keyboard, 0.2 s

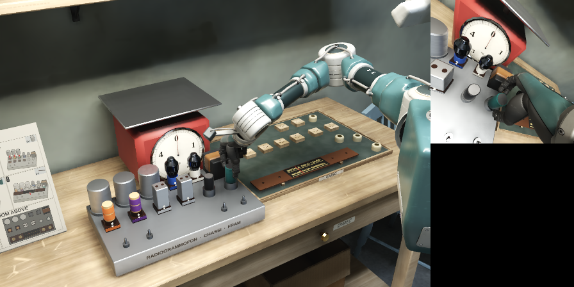R 25 668 1043, -1 100 0, -32 0 95, 45, tips 15 17 125, 24 76 125, 6 77 125, -10 40 65, -21 39 58. Base. Camera 779, -1 49 87, 100 3 0

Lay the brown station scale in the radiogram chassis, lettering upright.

> d16 r14 w5 q1 z20 thumb 0 -7 0 index 0 7 0 middle 0 7 0 little -1 0 2
